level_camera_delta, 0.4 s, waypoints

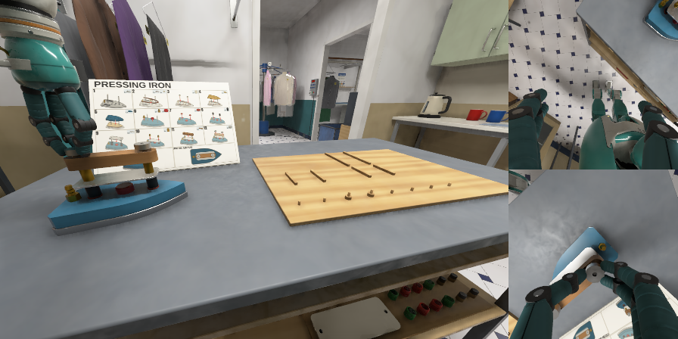R -307 76 284, -4 100 1, -94 -4 34, 18, tips 0 -18 144, 12 18 146, -12 17 146. L -277 -93 -71, 0 100 0, 62 0 78, 126, tips 0 75 145, 12 -74 147, -12 -74 147. Base. Head -52 23. Camera 214, 0 39 92, 100 0 0

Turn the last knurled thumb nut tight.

R500498500500509500507t500496500i500504500m500504500 L500500500 B500500500 E501500
